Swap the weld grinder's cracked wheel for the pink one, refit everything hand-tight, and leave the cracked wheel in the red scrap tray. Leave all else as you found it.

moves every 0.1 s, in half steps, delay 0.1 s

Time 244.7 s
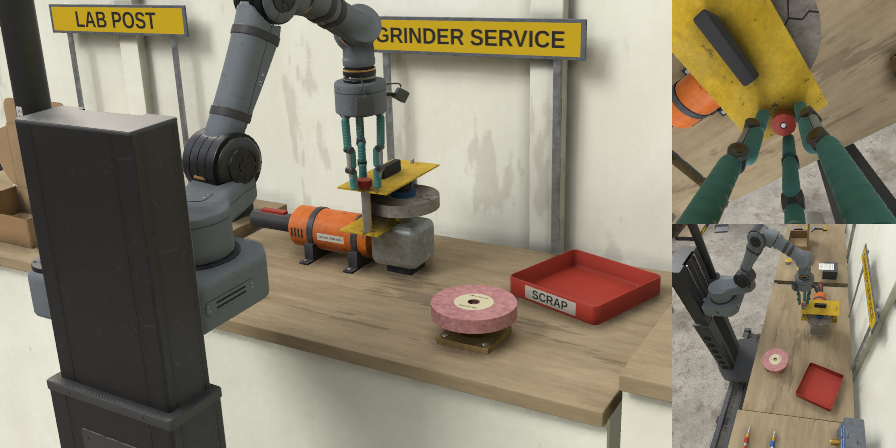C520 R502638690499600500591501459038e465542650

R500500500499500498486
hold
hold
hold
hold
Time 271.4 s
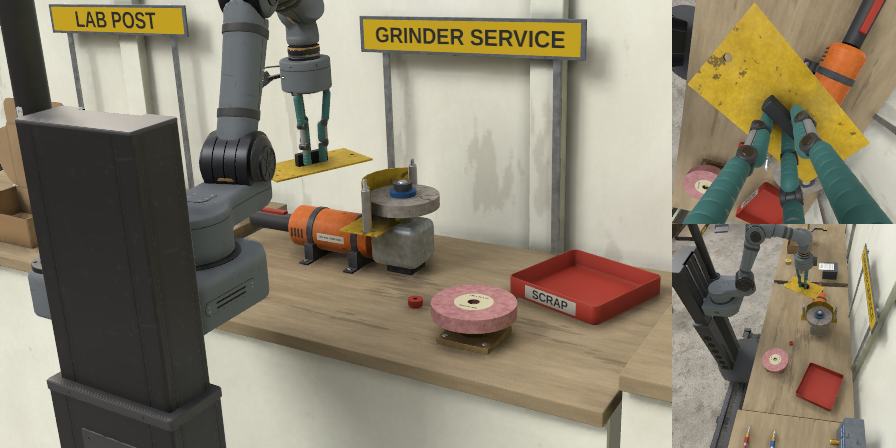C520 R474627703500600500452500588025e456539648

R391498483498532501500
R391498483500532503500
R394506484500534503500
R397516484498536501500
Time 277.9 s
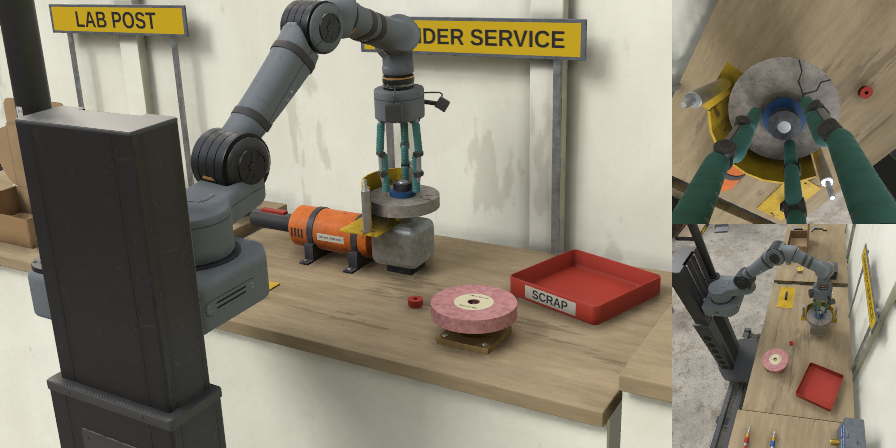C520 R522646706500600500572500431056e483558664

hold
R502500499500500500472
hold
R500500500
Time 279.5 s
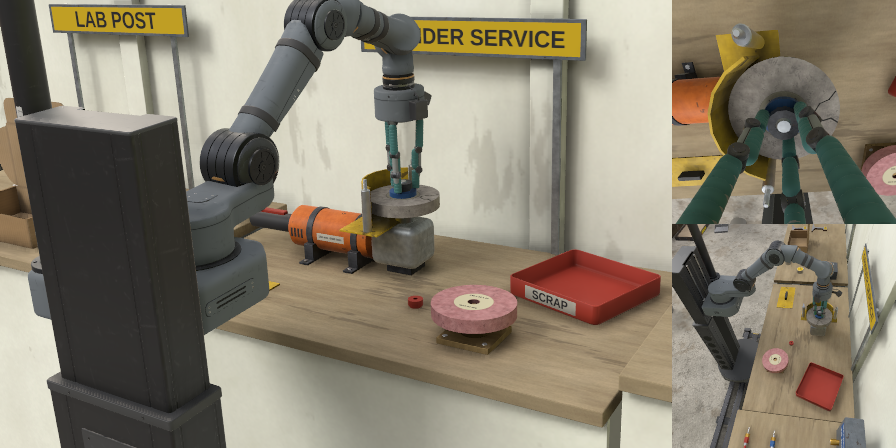C520 R522645705500600500598500518037e484556663

R498500501500390500500
R498500501502390499500
R498500501502390499500
R498500501500388500500
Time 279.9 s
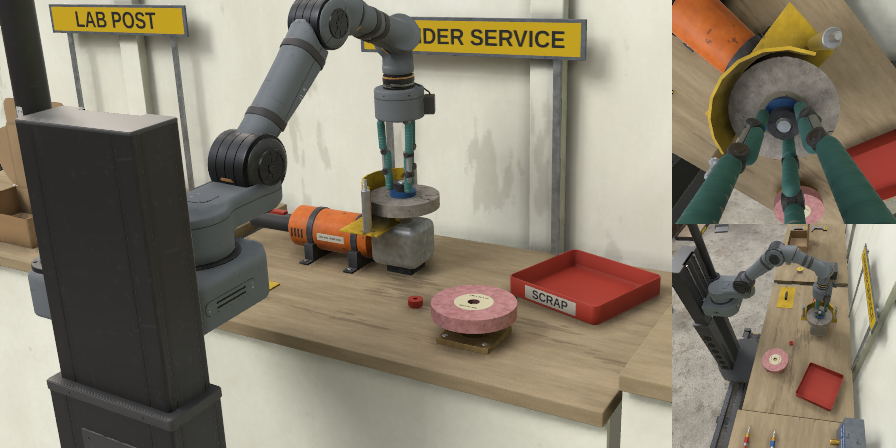C520 R522645705500600500562500578037e486556661

R498500501500390500500
R498500501502390499500
R498500501502390499500
R498500501500390500500
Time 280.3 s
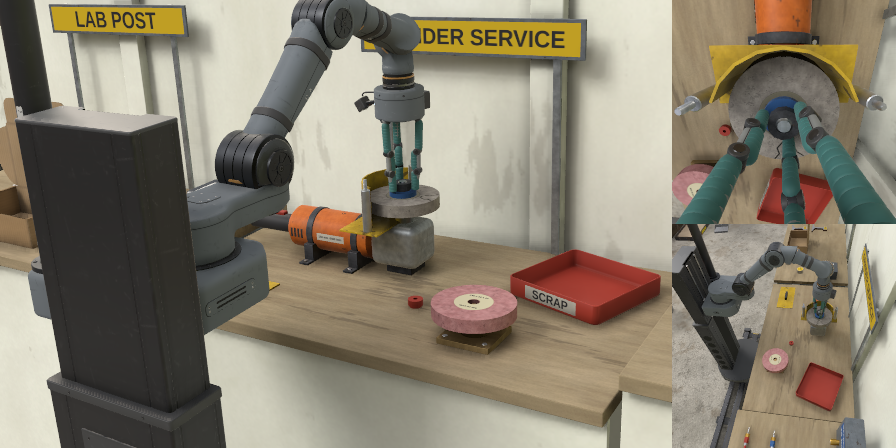C520 R522645705500600500475500597037e488556660

R498500501500390500500
R498500501502390499500
R498500501502390499500
R498500501500390500500
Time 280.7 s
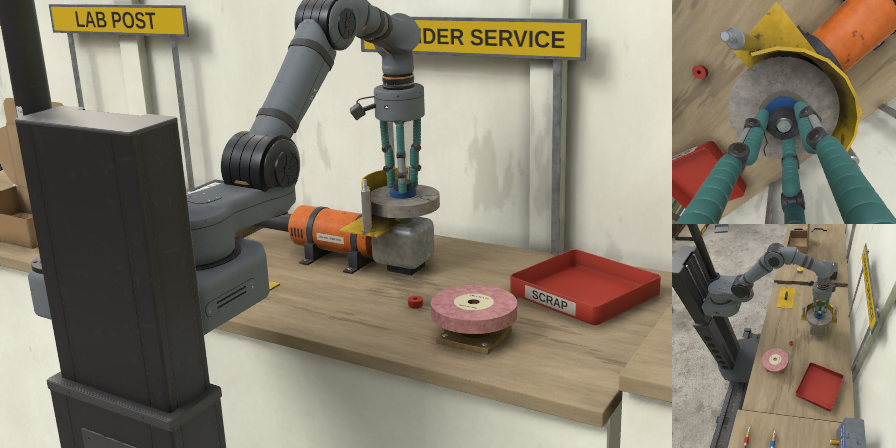C520 R522645705500600500417500556037e489556659

R498500501500388500500
R498500501502388499500
R498500501502390499500
R498500501500390500500
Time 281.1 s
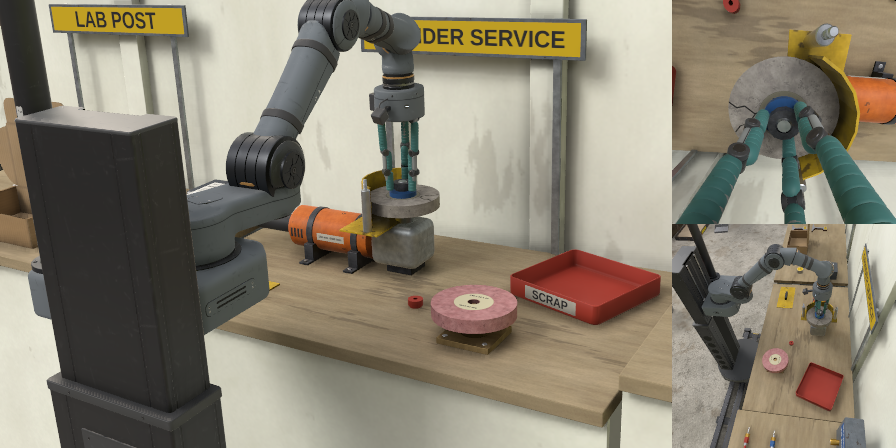C520 R522645705500600500405500468037e490556658

R498500501500390500500
R498500501502390499500
R498500501500390500500
R498500501500390500500
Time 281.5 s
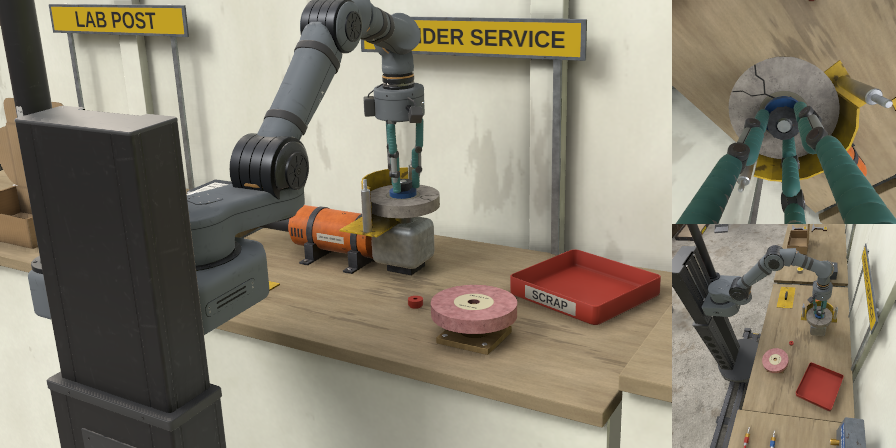C520 R522645705500600500459500409037e491557657

R498500501502390499500
R498500501500414500500
R498500501500458500500
hold
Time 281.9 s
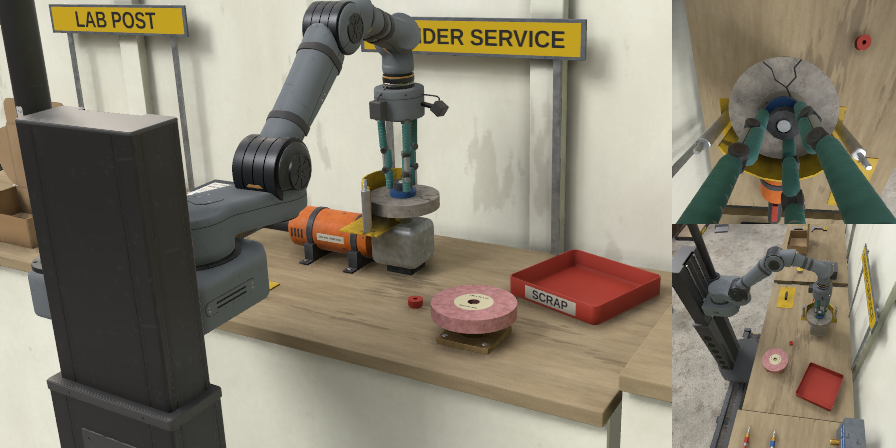C520 R522645705500600499523500403037e492558657

hold
R498500501500500500511
hold
hold
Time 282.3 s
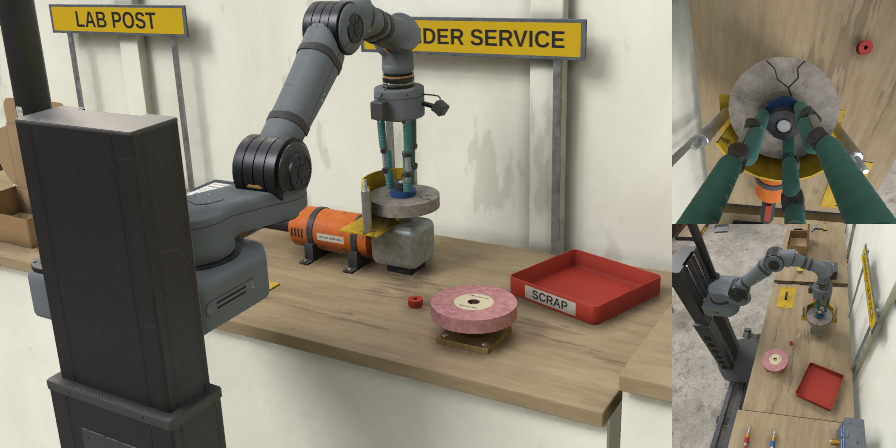C520 R522645706500600499529500404039e492558657

R500500500502502499500
R502500499502510499500
R502500499500546500500
R502500499500586500500
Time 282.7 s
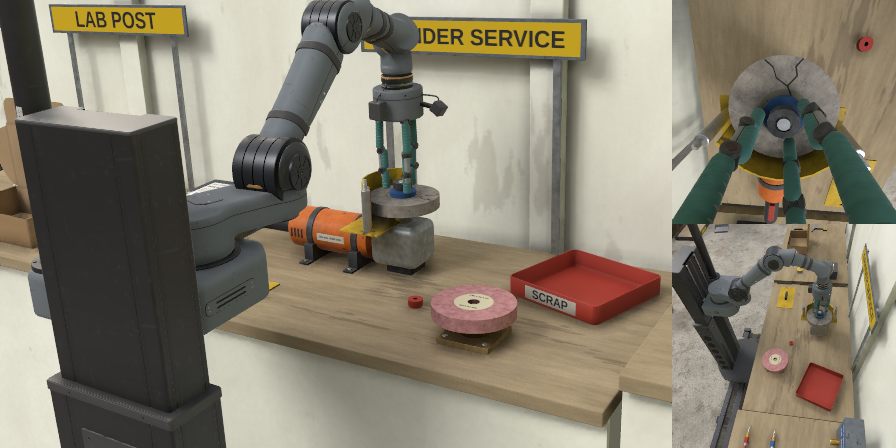C520 R522645706500600500522500402049e492557656

R500500500500606500500
R500500500500610500500
R500500500500610500500
R503500500501612502500
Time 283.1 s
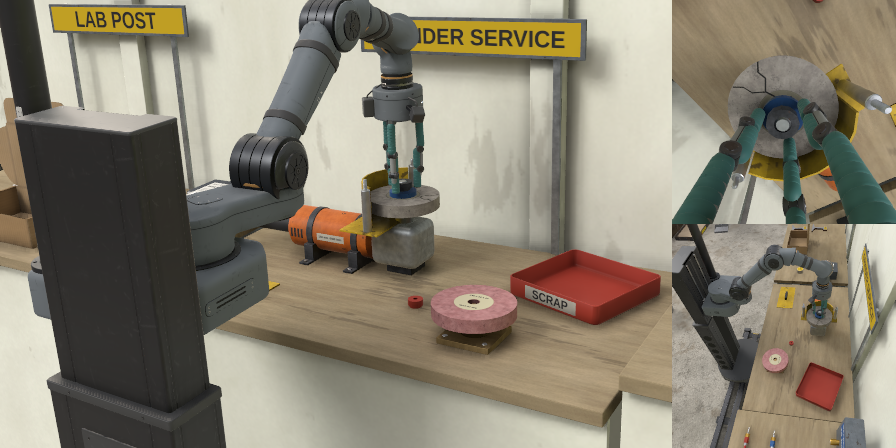C520 R522645706500600500447500415049e491557657

R501500502501610502500
R500500500500610500500
R499500498500610500500
R499500498500610500500
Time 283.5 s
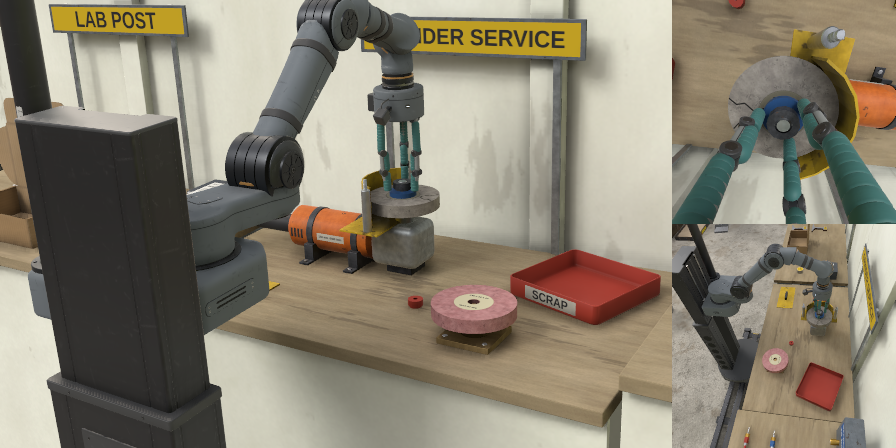C520 R522645706500600500404500471049e490556658

R500500500500608500500
R501500502500608500500
R500500500501610502500
R500500500501610502500
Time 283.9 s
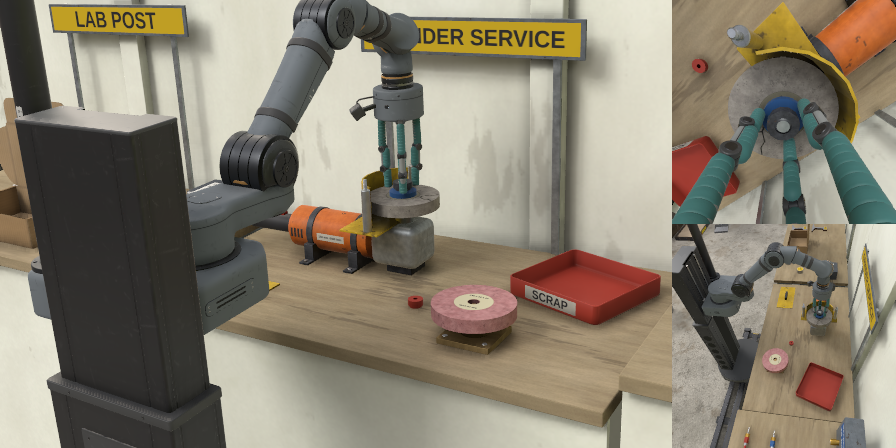C520 R522645706500600500419500559049e488556659

R502500499500610500500
R500500500500610500500
R500500500500612500500
R500500500500610500500
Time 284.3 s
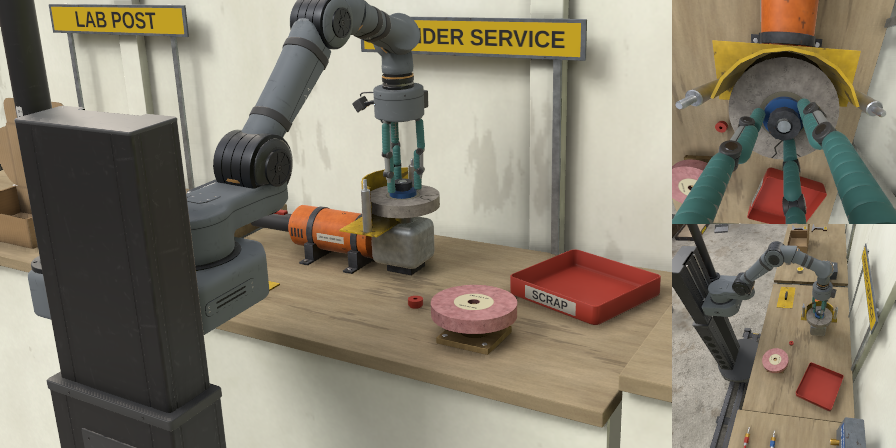C520 R522645705500600500489500599049e487555660

R500500500500610500500e498500501
R500500500500610500500
R502500499500610500500
R500500500500610500500
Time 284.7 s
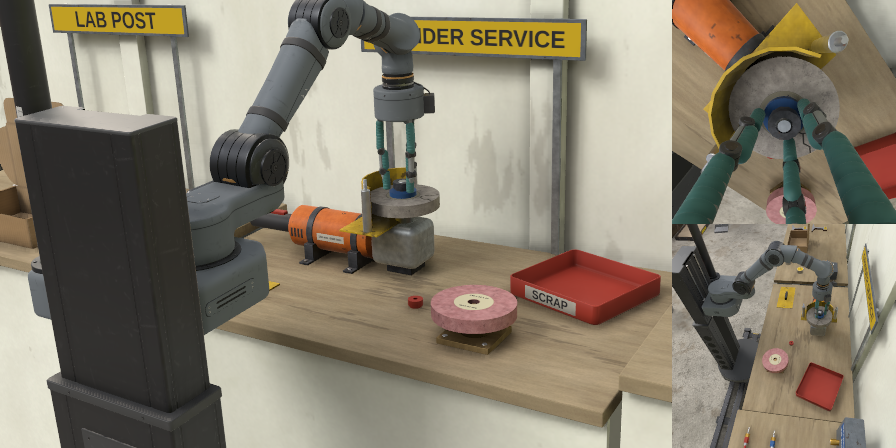C520 R522645705500600500565500576049e486555661

R498500501500610500500
R500500500500608500500
R500500500500610500500
R500500500500612500500
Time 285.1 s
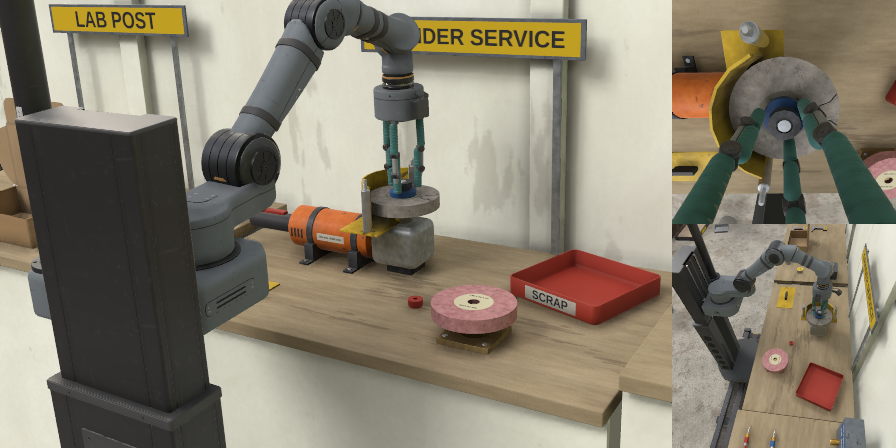C520 R522645705500600500600500504049e484556662

R500500500500610500500
R500498500500602500500
R500500500500564500500
R500500500
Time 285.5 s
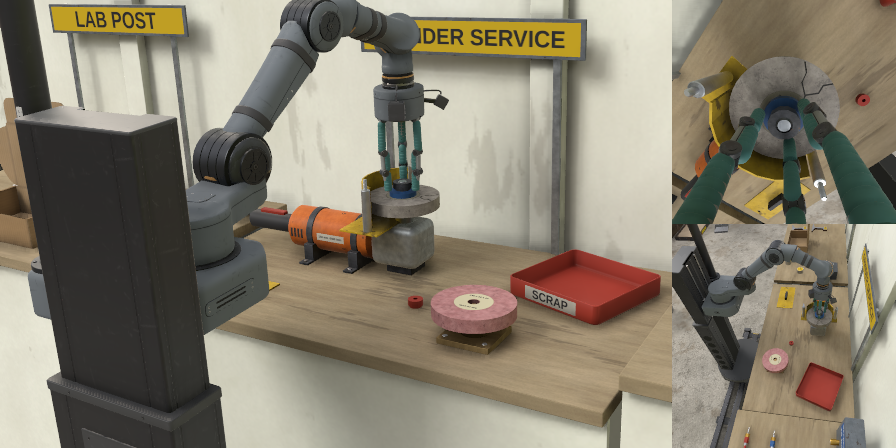C520 R522645706500600500575500434049e483557663

R500500500500504500500
hold
hold
R500500500500498500484
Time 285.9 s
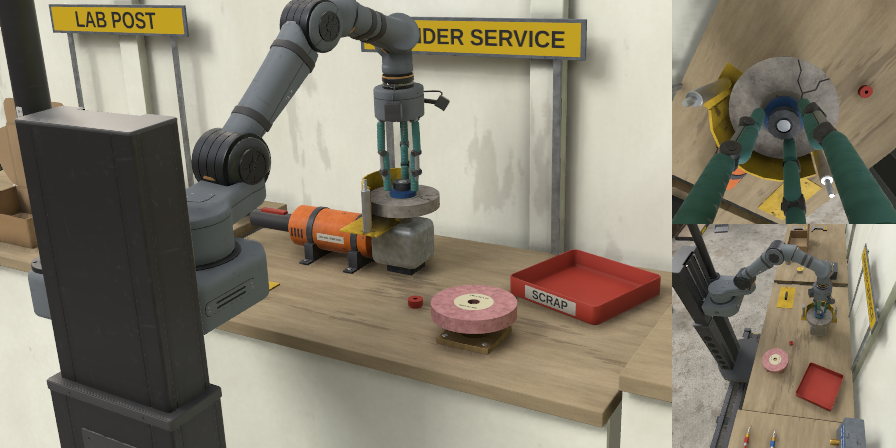C520 R522645705500600500572500430049e482557664

hold
hold
hold
hold
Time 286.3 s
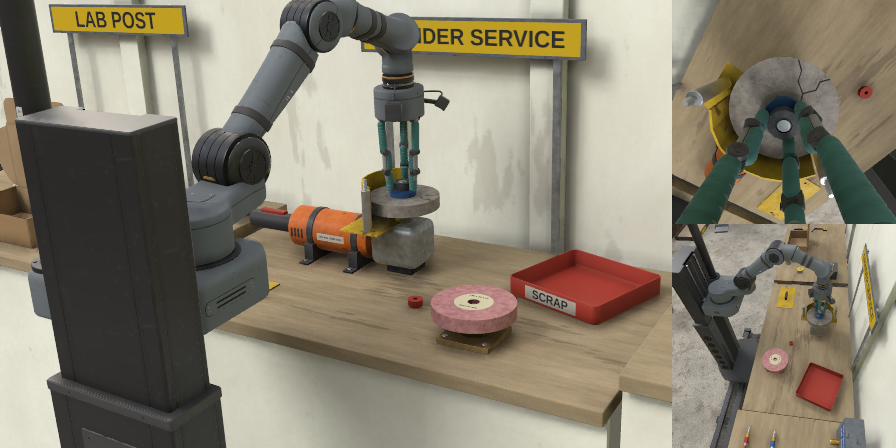C520 R522645705500600500572500431038e482557663

hold
R500500500500494500494
R500500500500454500500
R500500500499412498500
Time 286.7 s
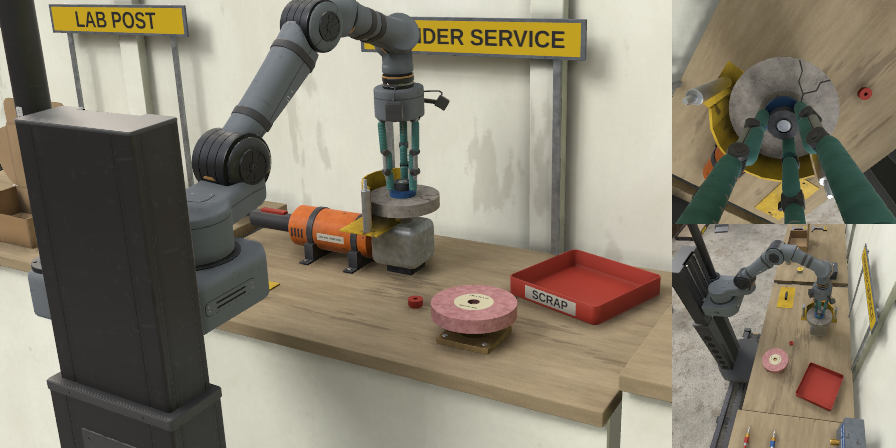C520 R522645705500600500573500432038e482557663

R500500500499394498500
R500500500499390498500
R500500500500390500500
R500500500500390500500
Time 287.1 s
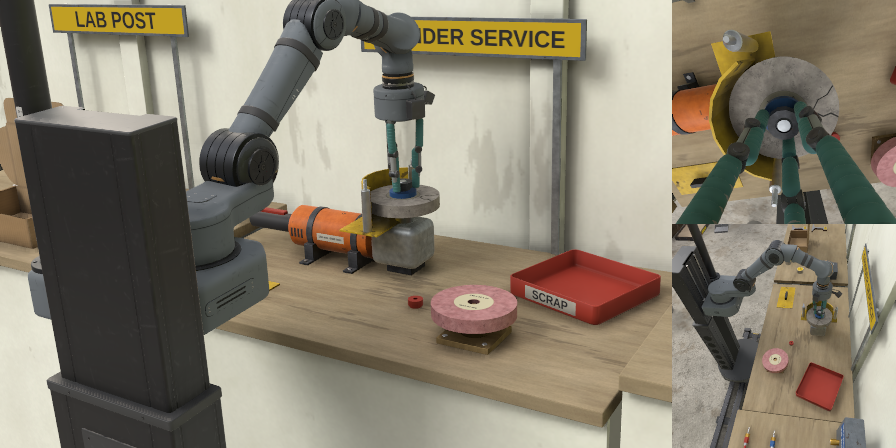C520 R522645705500600500600500508038e484556663

R500500500499390498500
R500500500500390500500
R500500500500390500500
R500500500500390500500
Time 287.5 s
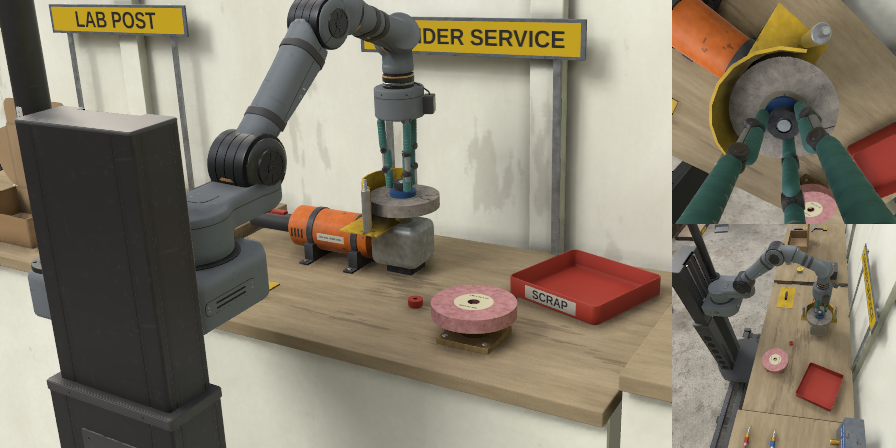C520 R522645705500600500562500578038e486556661

R500500500500390500500
R498500501500388500500
R500500500500390500500
R500500500502390499500
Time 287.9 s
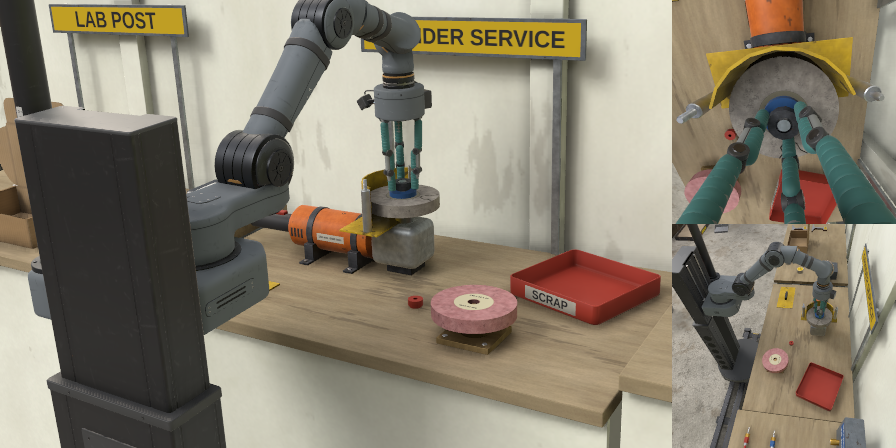C520 R522645705500600500484500599038e488556660

R500500500502390499500
R500500500500390500500
R498500501499390498500
R498500501500388500500
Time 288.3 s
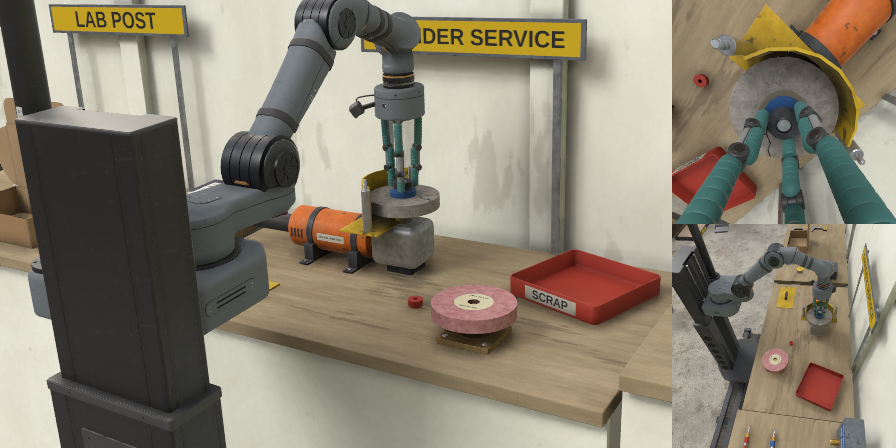C520 R522645705500600500417500556038e489556659

R500500500500388500500
R500500500500390500500
R500500500500390500500
R498500501502390499500
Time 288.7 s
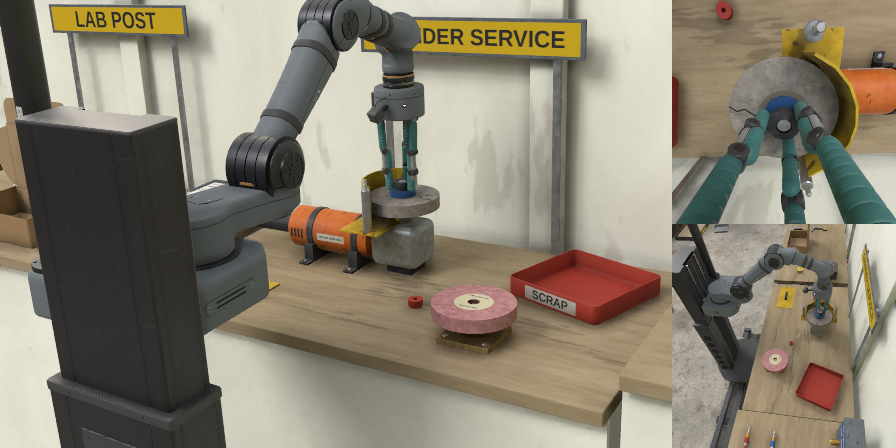C520 R522645705500600500403500478038e490556658

R498500501502390499500
R498500501500390500500
R498500501500390500500
R498500501502390499500
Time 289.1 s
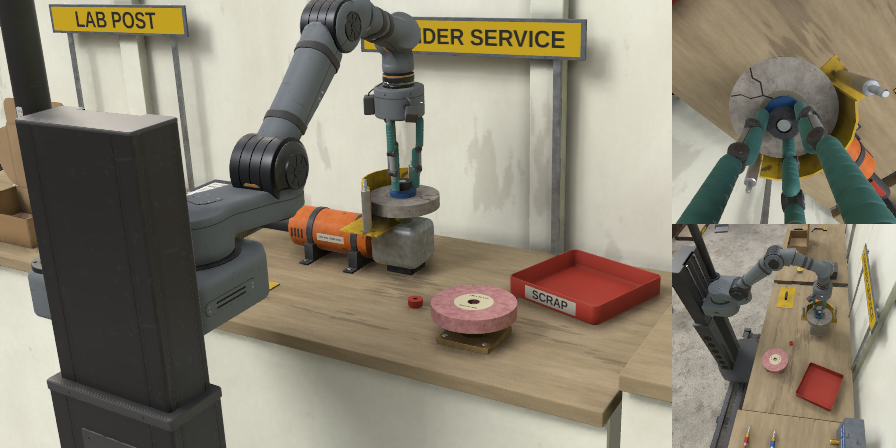C520 R522645705500600500450500413038e491557657

R500500500500390500500
R498500501500398500500
R498500501502436499500
R498500501502476499500
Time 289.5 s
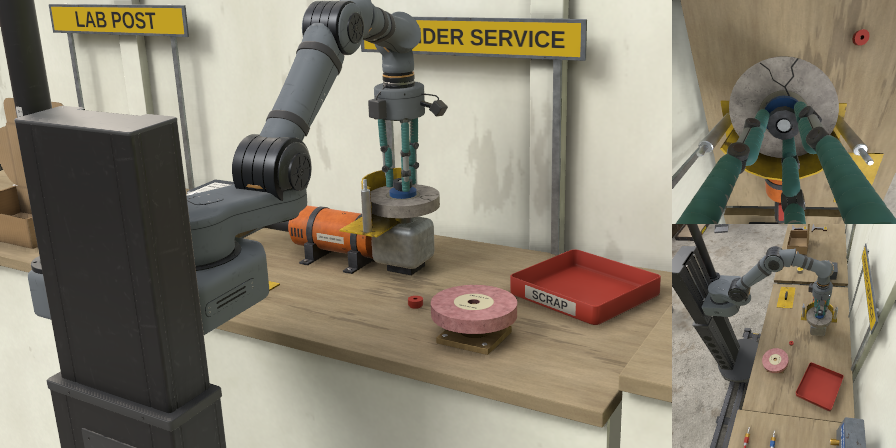C520 R522644705499600500524500403038e492558656

hold
R498500501500500500500
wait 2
R498500501500500500511
hold
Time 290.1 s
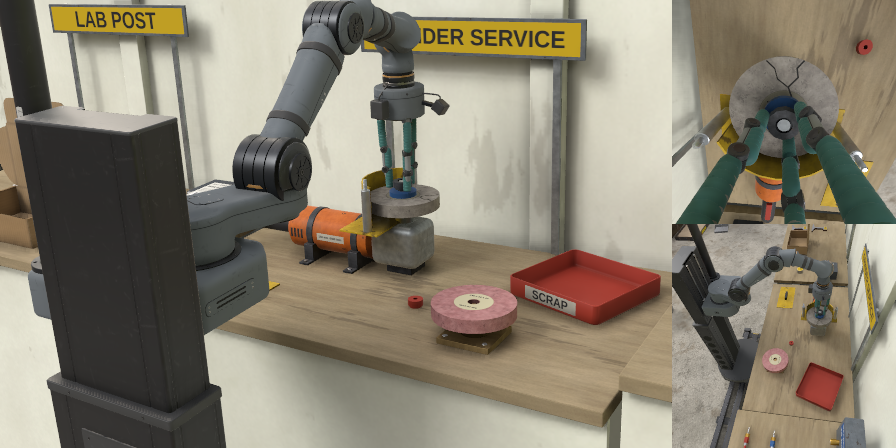C520 R522644705500600500528500404038e492558656

hold
hold
R502500499500508500500
R502500499500546500500
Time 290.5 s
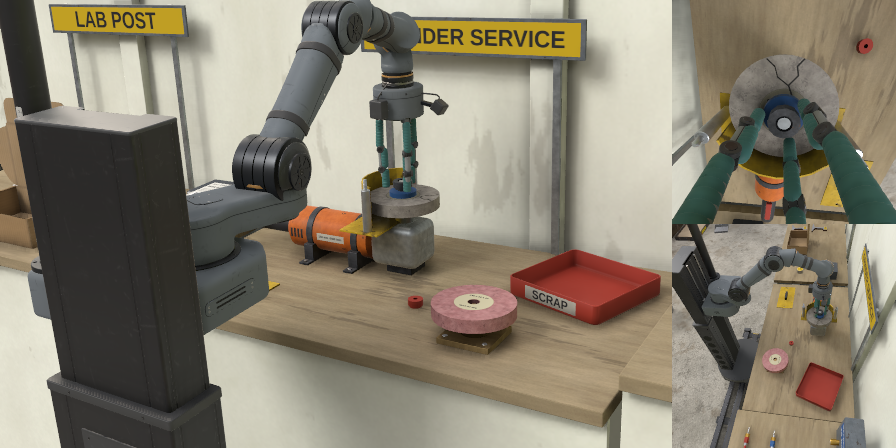C520 R521644706500600500529500404049e492558656

R502500499500588500500
R500500500500606500500
R500500500500610500500
R500500500500610500500
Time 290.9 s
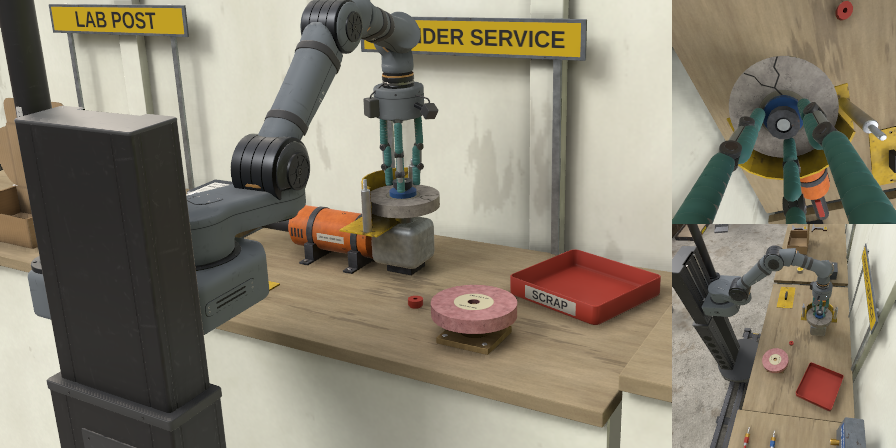C520 R522644705500600500475500403049e491557657

R502500499500612500500
R500500500500612500500
R500500500500610500500
R500500500500608500500
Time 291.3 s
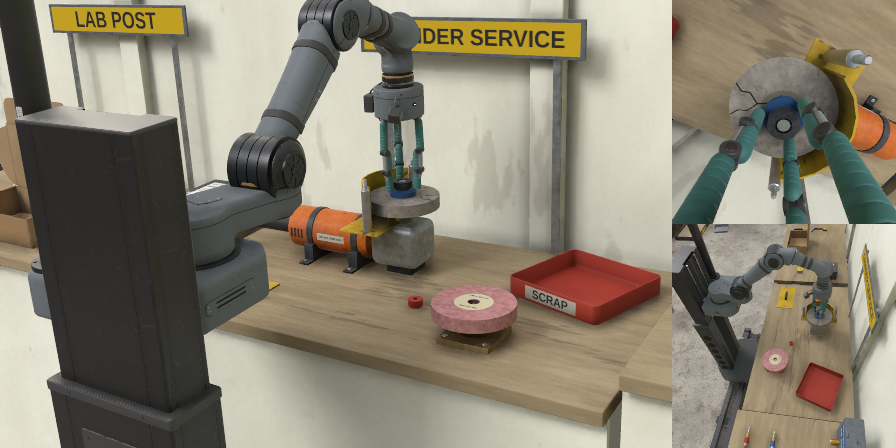C520 R522645705500600500412500453049e490556658

R500500500500610500500
R500500500500610500500
R500500500500610500500
R500500500501610502500
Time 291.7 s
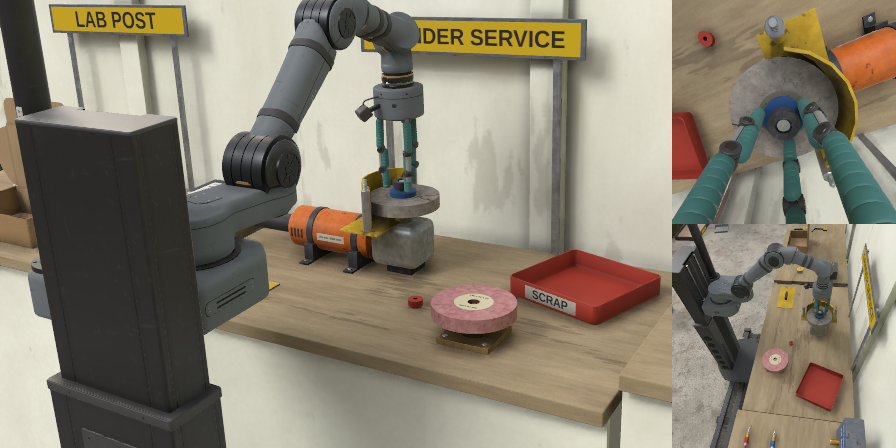C520 R522644706500600500405500532049e489556659

R500500500501610502500
R500500500500610500500
R500500500500610500500
R500500500500610500500
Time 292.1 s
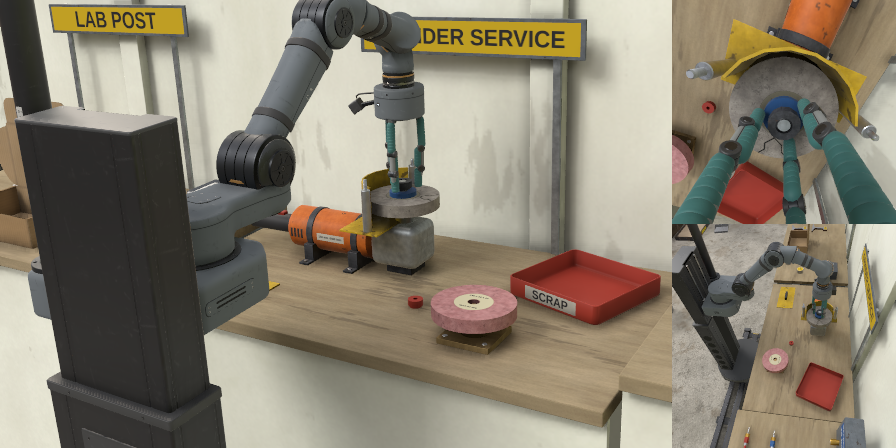C520 R522644705500600500459500591049e488555660

R500500500500610500500e498500501
R500500500500610500500
R502500499500610500500
R500500500500610500500
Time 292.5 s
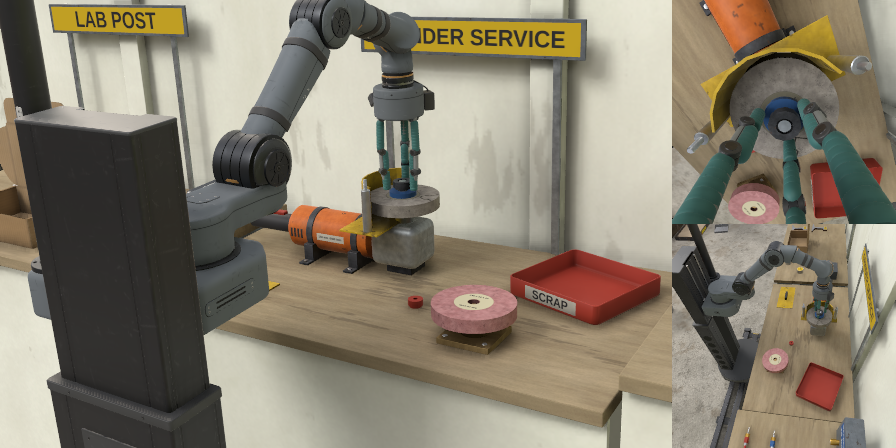C520 R522645705500600500539500592049e487555660

R498500501500608500500
R500500500500610500500
R502500499500612500500
R500500500500612500500
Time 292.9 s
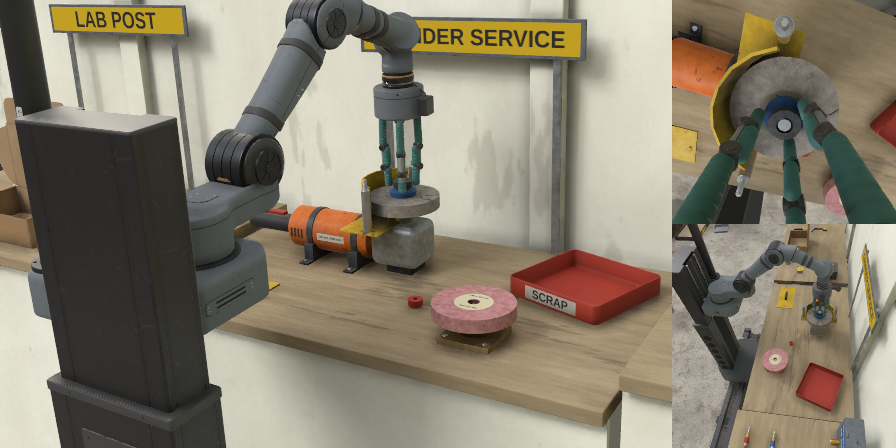C520 R522644705500600500594500535049e485556662

R500500500500610500500
R500500500500610500500
R501500502500602500500
R500500500500564500500
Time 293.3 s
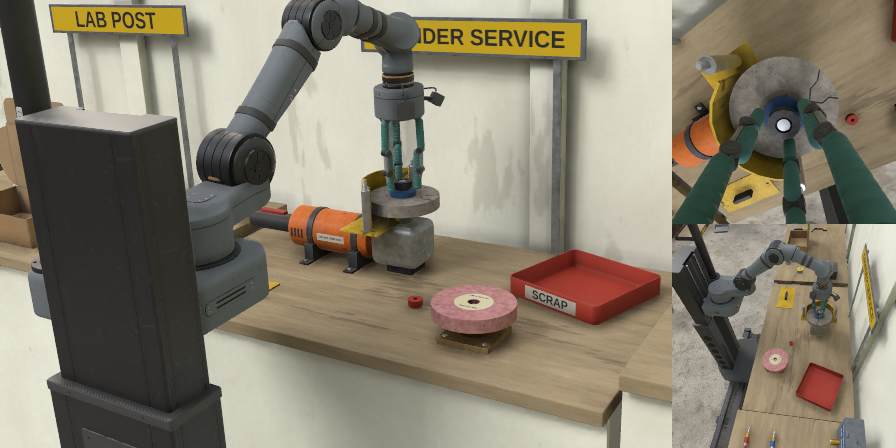C520 R522645705500600500593500463049e483556663

hold
R500500500
R500500500500500500500
hold
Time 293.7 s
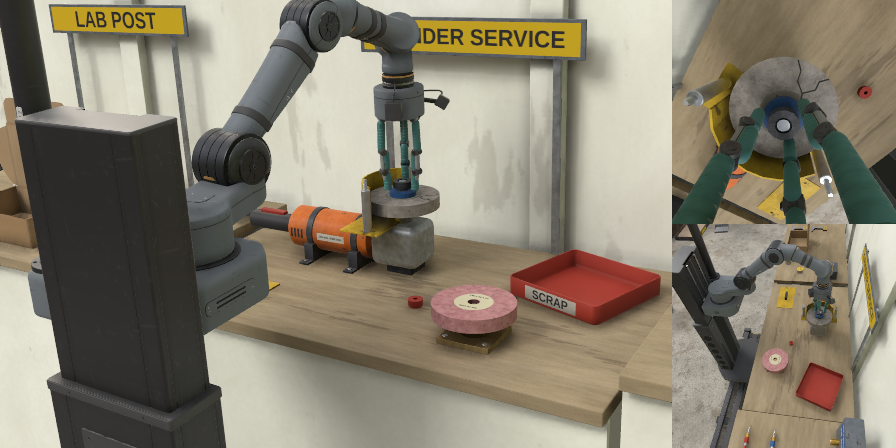C520 R522645705500600500572500431049e482557663

hold
R500500500500500500484
hold
hold
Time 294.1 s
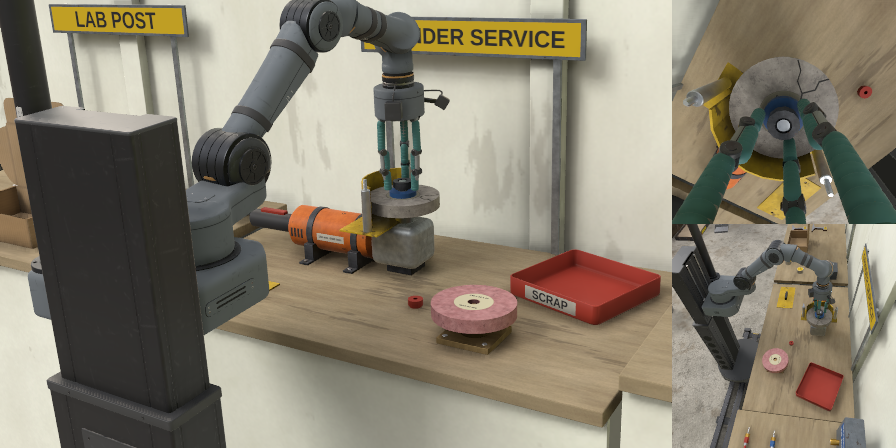C520 R522645705500600500572500431046e482557663

hold
hold
R500500500
R500500500500492500494
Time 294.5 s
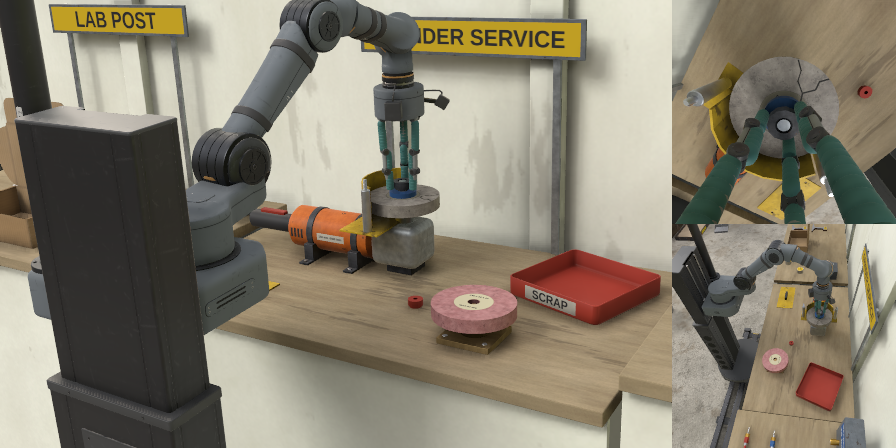C520 R522645705500600500572500431038e482557663

R500500500500454500500
R500500500499412498500
R500500500499394498500
R500500500500390500500
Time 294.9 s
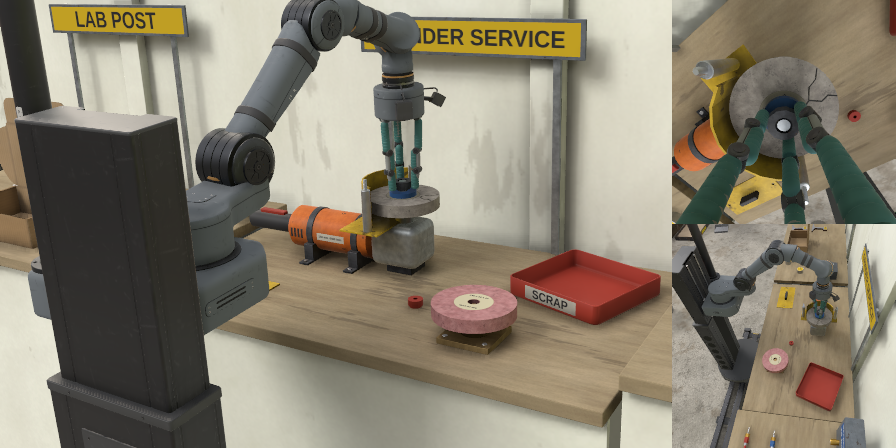C520 R522645705500600500595500468038e483556663

R500500500500390500500
R500500500499390498500
R500500500499390498500
R500500500500390500500
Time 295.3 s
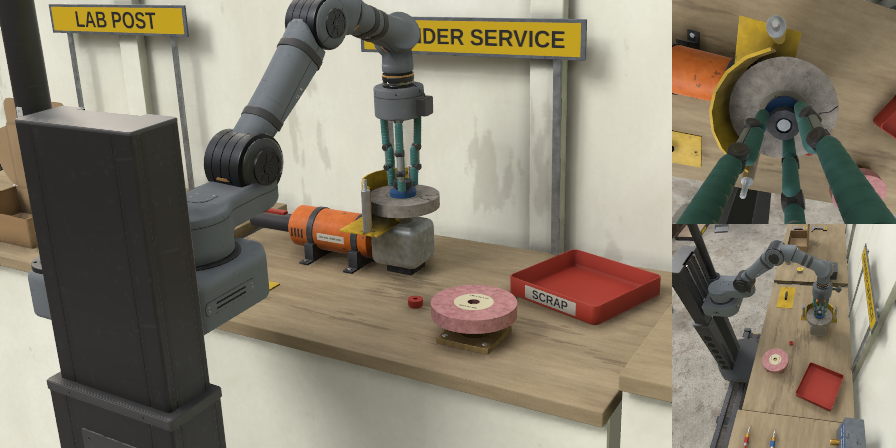C520 R522644705500600500588500547038e485556662

R500500500500390500500
R500500500499390498500
R500500500499390498500
R500500500500390500500
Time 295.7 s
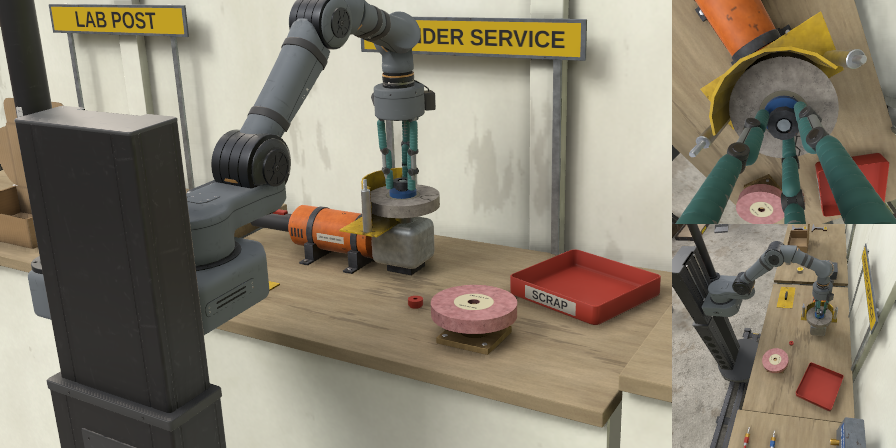C520 R522644705500600500525500597038e487555661

R500500500500390500500
R500500500500390500500
R500500500500390500500
R500500500500388500500
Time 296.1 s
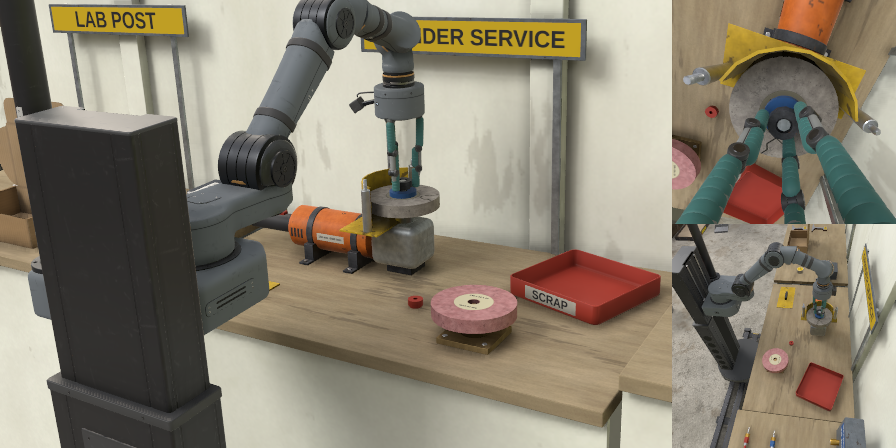C520 R522644705500600500447500585038e488556659

R500500500500390500500
R500500500502390499500
R500500500502390499500
R500500500500390500500
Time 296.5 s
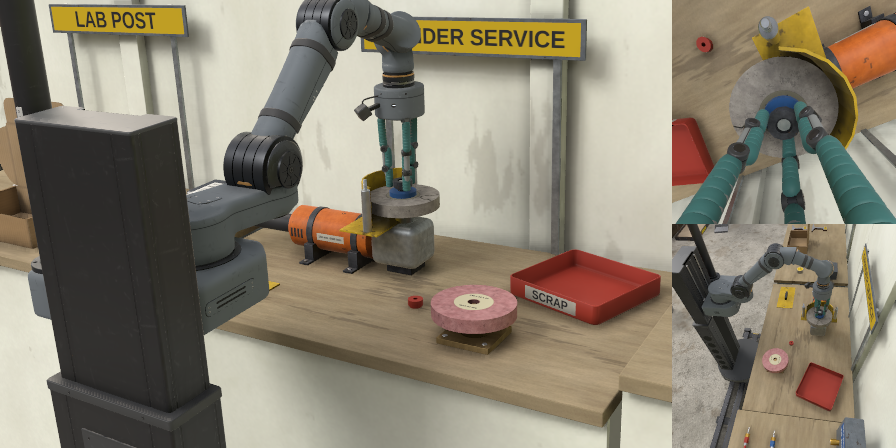C520 R522644705500600500402500518038e490556658

R500500500500390500500
R500500500502388499500
R500500500502390499500
R500500500502390499500
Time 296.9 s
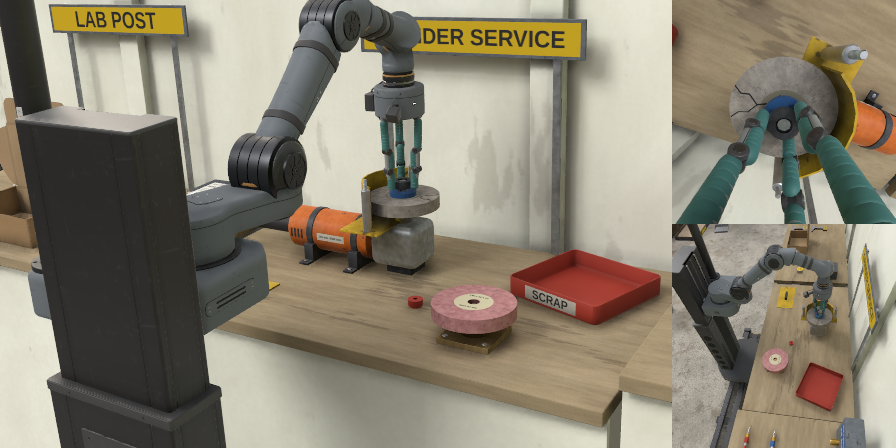C520 R522644705500600500420500440038e491557657

R500500500500390500500
R500500500499390498500
R500500500502390499500
R500500500500396500500
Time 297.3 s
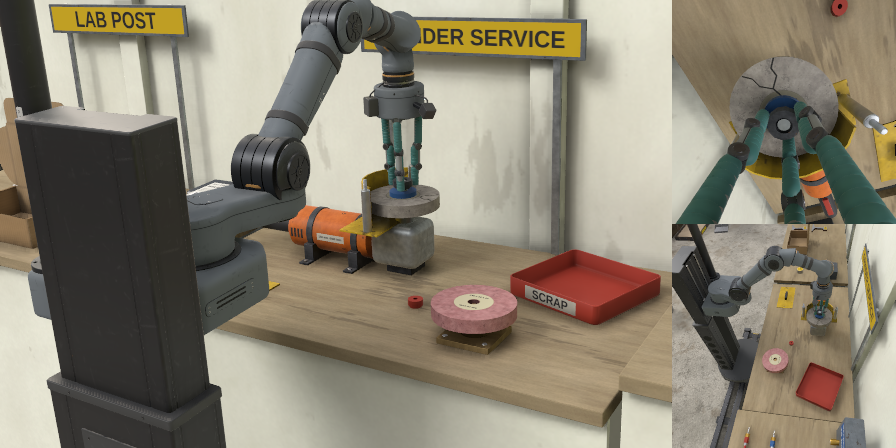C520 R522644705500600500489500401038e492557657

R500500500500434500500
R500500500502476499500
hold
hold
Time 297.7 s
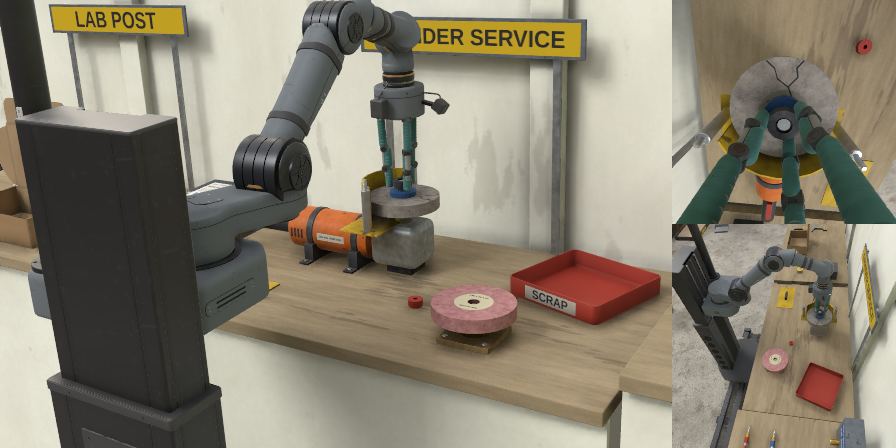C520 R522644705500600500528500404038e492558656

R500500500500500500511
hold
hold
hold
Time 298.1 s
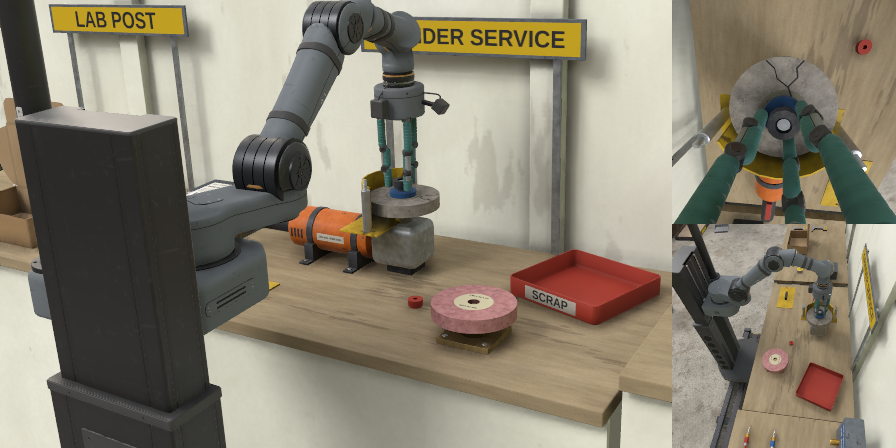C520 R522644705499600500528500404042e492558656

R500498500500508500500
R500500500500546500500
R501500502500588500500
R498500501500606500500
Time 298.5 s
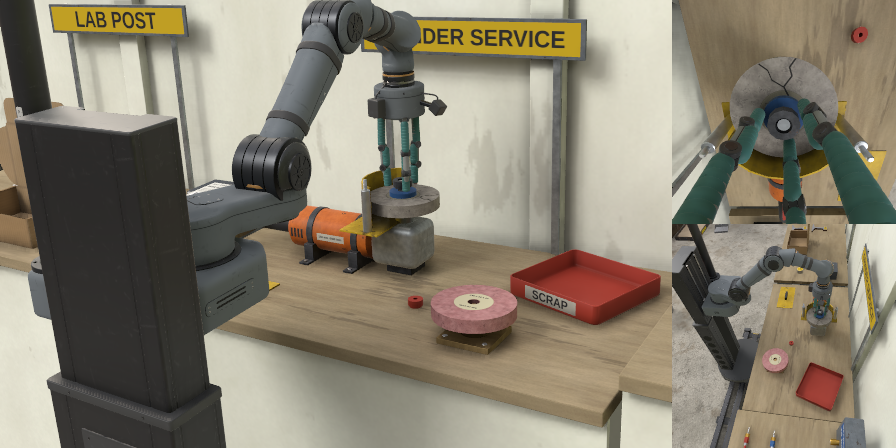C520 R522644705500600500505500400049e492557656

R500500500500610500500
R500500500500610500500
R500500500500610500500
R500500500500610500500
